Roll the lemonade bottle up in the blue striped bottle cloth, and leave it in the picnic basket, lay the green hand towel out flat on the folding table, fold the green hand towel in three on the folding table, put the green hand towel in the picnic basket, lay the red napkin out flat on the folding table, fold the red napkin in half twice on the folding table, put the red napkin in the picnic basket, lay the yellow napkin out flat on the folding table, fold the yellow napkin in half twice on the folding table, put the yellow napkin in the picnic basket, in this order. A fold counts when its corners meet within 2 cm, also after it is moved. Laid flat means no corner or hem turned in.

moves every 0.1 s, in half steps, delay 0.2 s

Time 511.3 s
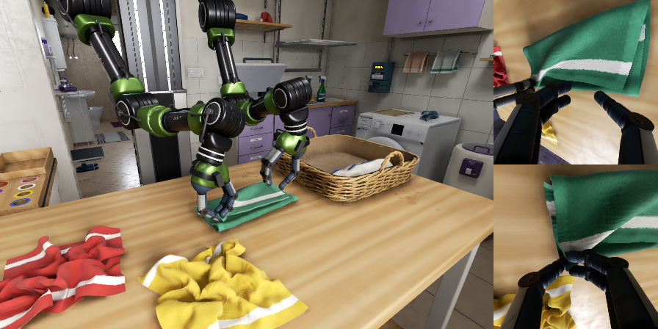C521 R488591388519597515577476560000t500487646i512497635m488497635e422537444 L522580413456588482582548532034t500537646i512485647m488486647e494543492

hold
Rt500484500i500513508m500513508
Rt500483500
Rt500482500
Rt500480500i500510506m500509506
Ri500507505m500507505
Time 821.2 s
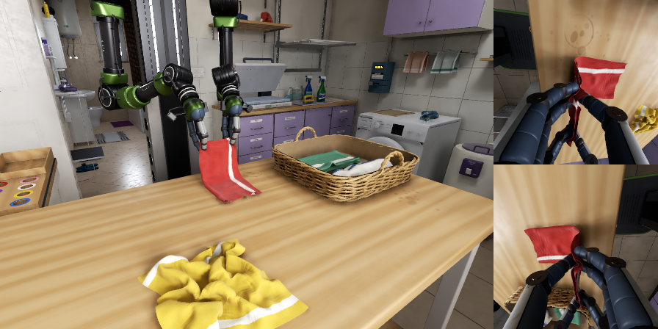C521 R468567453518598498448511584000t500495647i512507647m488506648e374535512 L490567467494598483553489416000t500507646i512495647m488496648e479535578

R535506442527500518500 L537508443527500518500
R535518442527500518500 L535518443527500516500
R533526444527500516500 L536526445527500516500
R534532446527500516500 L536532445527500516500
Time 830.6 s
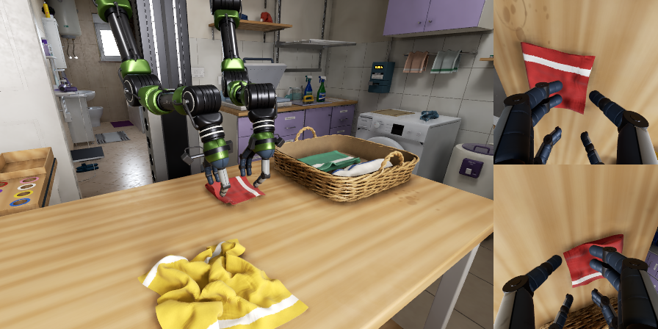C521 R483583412500595530453473584040t500470645i512528647m488528647e416525474 L506584427475596515551526418040t500529645i512472647m488472647e491523518

R443492463500514502500 L448494466
R443492463500514502500 L448494466
R443492461500512502500 L446496466
R441490461500512500500 L448496466
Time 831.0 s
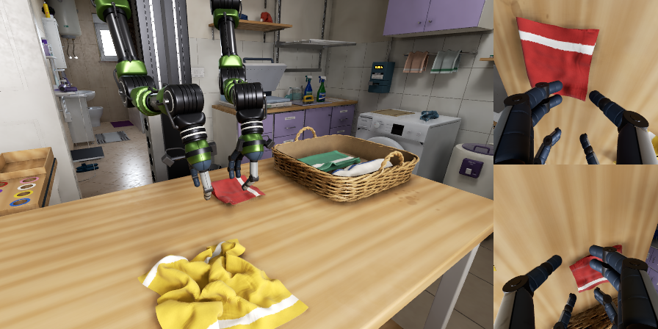C521 R473582406502595530460473587040t500470645i512528647m488528647e412526473 L498583421474595516551527418040t500529645i512472647m488472647e488520513

R443490465500512500500 L450496468
R460494476 L464494478
R476496488 L478496489
R491498497
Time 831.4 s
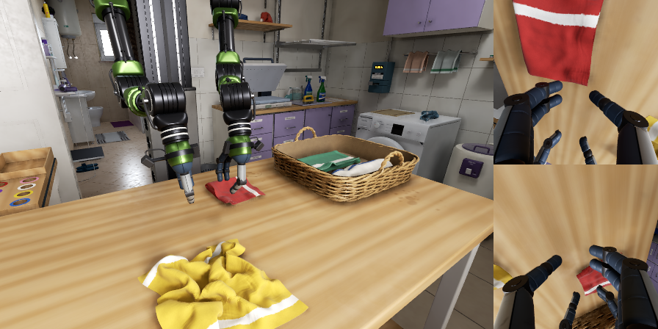C521 R465581399504595530466473590040t500470645i512528647m488528647e409526471 L489583415474595516551528418040t500529645i512472647m488472647e486516507

hold
hold
hold
hold
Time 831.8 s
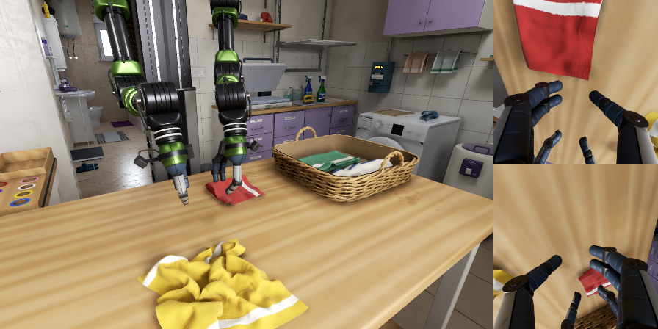C521 R463581398504595530467473590040t500470645i512528647m488528647e408526471 L488583414474595516551527418040t500529645i512472647m488472647e485515506

R500502502 L500502502
R500516502e503514495 L500516502e501514494
R500534502e503532495 L500534502e501532494
R500550502e503548495 L501550504e501548496
R500554502e503554495 L500556502e501552496
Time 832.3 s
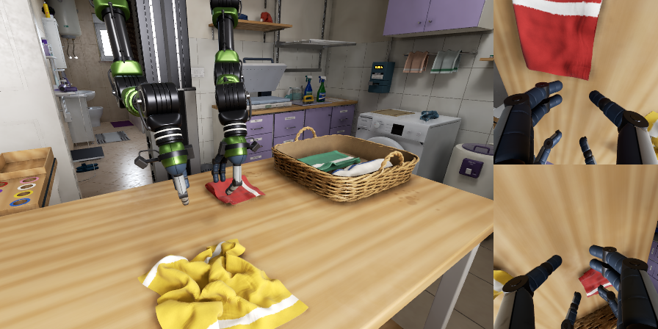C521 R463582398504595530467473590040t500470645i512528647m488528647e408526471 L488583414474595516551527418040t500529645i512472647m488472647e485515506

R500548502e501552496 L500550502e501552496
R498532502e501538496 L500534502e501536496
R499516504
hold
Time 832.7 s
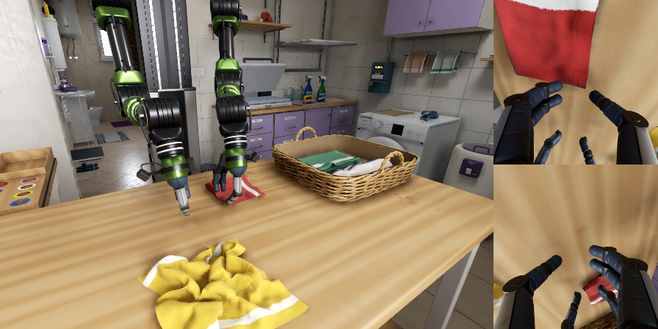C521 R463590398504595530467472590040t500470645i512528647m488528647e408534470 L488592414474595516551528418040t500529645i512472647m488472647e485524506

hold
hold
R500500502
hold
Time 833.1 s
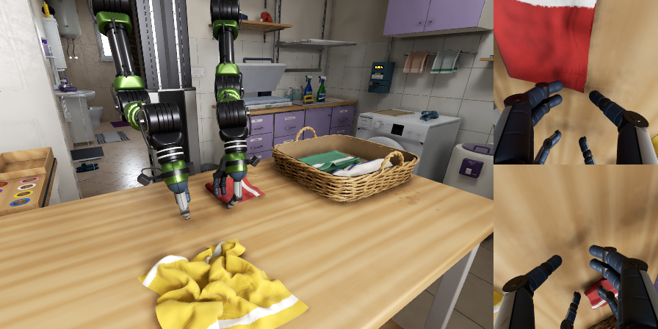C521 R463592398504595530467473590040t500470645i512528647m488528647e408537471 L488594414474595516551527418040t500529645i512472647m488472647e485526506

hold
L501498504504500501500
L501498504507500505500
L503500504512500508500
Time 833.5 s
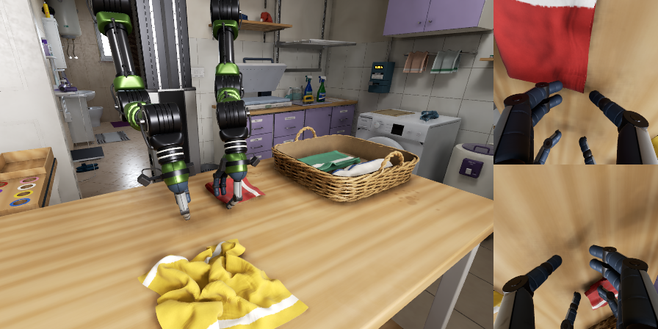C521 R463592398504595530467473590040t500470645i512528647m488528647e408537471 L488594414474595516551528418040t500529645i512472647m488472647e485526506

L502500502514500510500
L502500502512500508500
L501498504
L497498509
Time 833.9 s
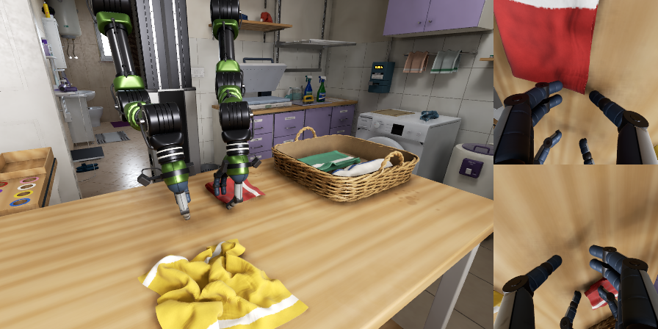C521 R463592398504595530467473590040t500470645i512528647m488528647e408537471 L488594414470593522550535420040t500529645i512472647m488472647e486523502

L496498511
L494498513
L494500513
L496498511
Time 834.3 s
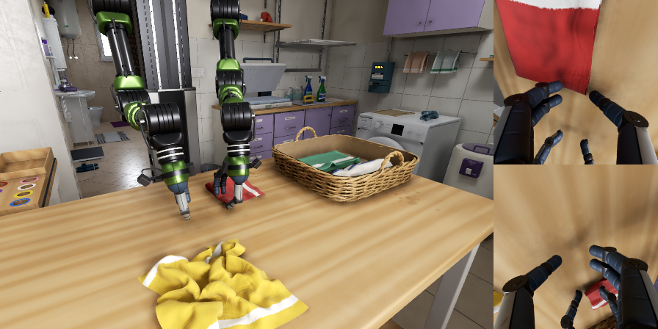C521 R463592398504595530467473590040t500470645i512528647m488528647e408537471 L487594415469592524549537421040t500529645i512472647m488472647e486522501

L497498509
L499494506
L499490506
L499490508
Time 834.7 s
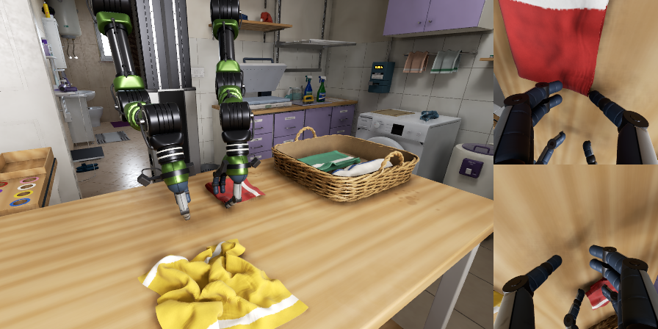C521 R463592398504595530467473590040t500470645i512528647m488528647e408537471 L487594416469592524549537421040t500529645i512472647m488472647e486524503

L497490509
L497490509
L499490508
L499490508
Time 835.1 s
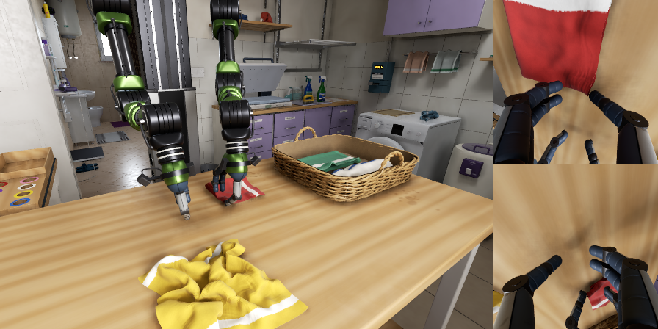C521 R463592398504595530467473590040t500470645i512528647m488528647e408537471 L487593417469592523549537421040t500529645i512472647m488472647e486524504

L499490508
L499492508
L500492510
L500494510
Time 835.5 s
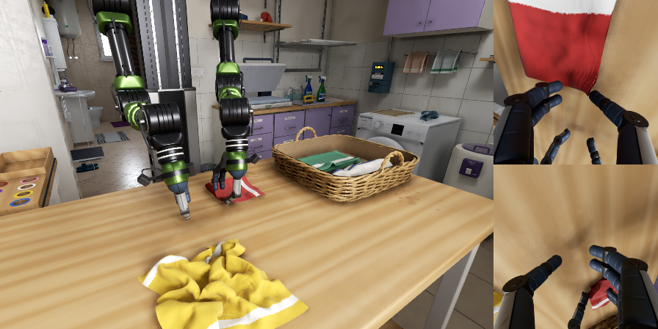C521 R463592398504595530467473590040t500470645i512528647m488528647e408537471 L486592418469592524549537421040t500529645i512472647m488472647e486525505

L500494512
L502496514
L503496516
hold
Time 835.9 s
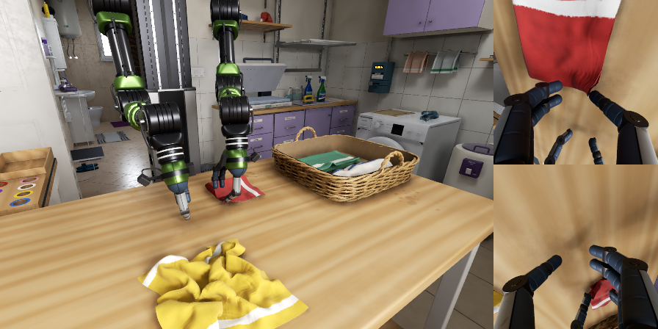C521 R463592398504595530467473590040t500470645i512528647m488528647e408537471 L486591419469592524549537421040t500529645i512472647m488472647e486526506

hold
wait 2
L498504502
L498510502
L498512502
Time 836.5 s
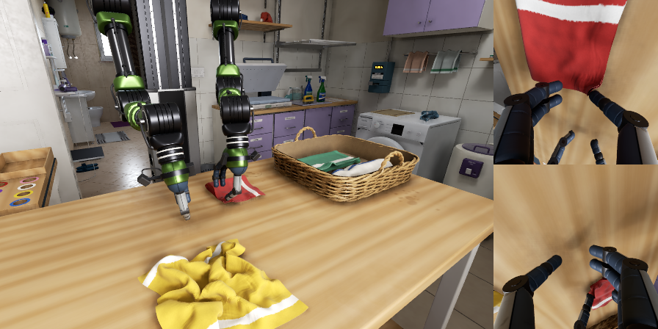C521 R463592398504595530467473590040t500470645i512528647m488528647e408537471 L487591421469592524549537421040t500529645i512472647m488472647e486528508

L498512502
L498512502
L498510502
L500506502
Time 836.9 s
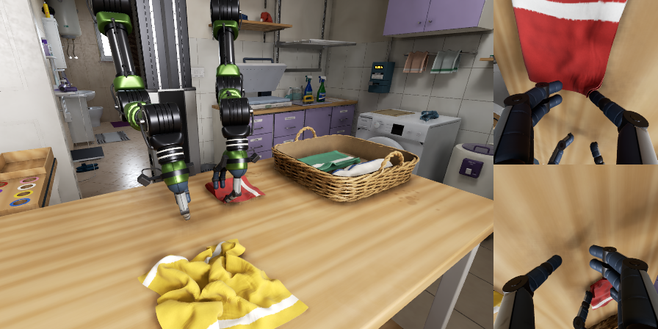C521 R463592398504595530467473590040t500470645i512528647m488528647e408537471 L486592421469592524549537421040t500529645i512472647m488472647e486528507

L500504502
L503502504
L505500505
L508500509
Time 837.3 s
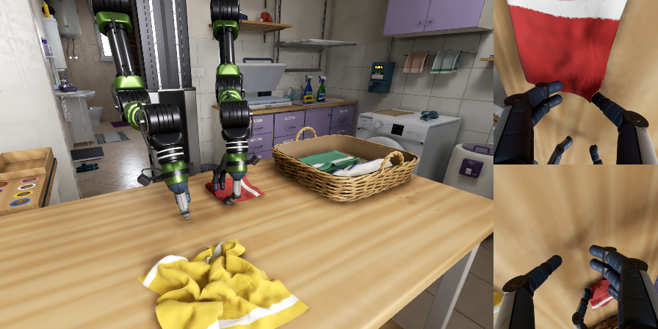C521 R463592398504595530467473590040t500470645i512528647m488528647e408537471 L486594421469592524549537421040t500529645i512472647m488472647e486527507

L510498511
L510498513
L512498514
L512500514502500500500
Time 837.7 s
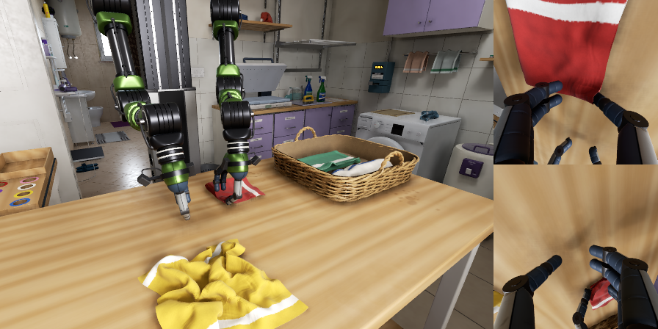C521 R463592398504595530467473590040t500470645i512528647m488528647e408537471 L487594421469592524549537421040t500529645i512472647m488472647e486528508

L512500514
L512498512
L512498512
L512498512
